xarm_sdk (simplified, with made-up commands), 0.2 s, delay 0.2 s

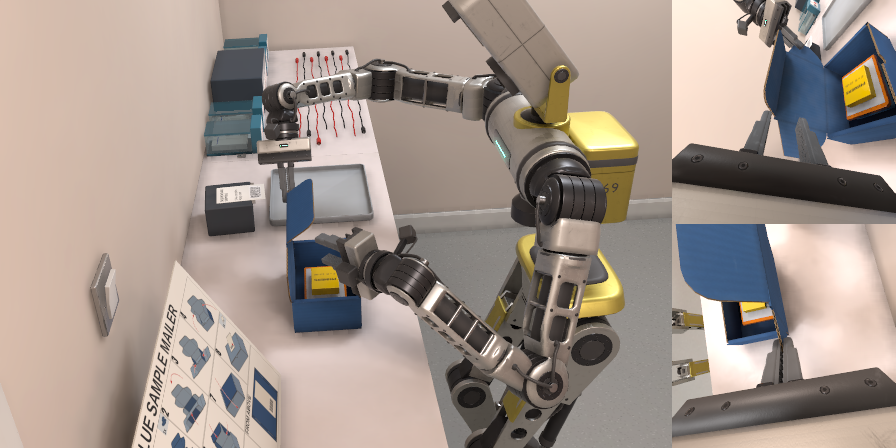R 527 -110 1043, -1 50 -87, 100 0 -1, 2. L 459 164 1083, 60 -78 -16, -23 3 -97, 34. Base. Camera 485 1296 1823, -3 -85 -52, -100 6 -4
right.set_servo_cartesian([527.3, -110.2, 1043.3, -179.0, -30.0, 89.3])
right.set_gripper_position(14)
left.set_servo_cartesian([459.3, 163.5, 1083.4, -99.5, -9.2, -140.8])
left.set_gripper_position(264)
base.move(0.0, 0.0, 0.0)

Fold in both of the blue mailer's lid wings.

right.set_servo_cartesian([527.4, -110.0, 1042.3, -178.8, -30.1, 89.2])
right.set_gripper_position(0)
left.set_servo_cartesian([481.3, 189.4, 1096.7, -131.9, -28.2, -119.7])
base.move(0.0, -0.1, 0.0)
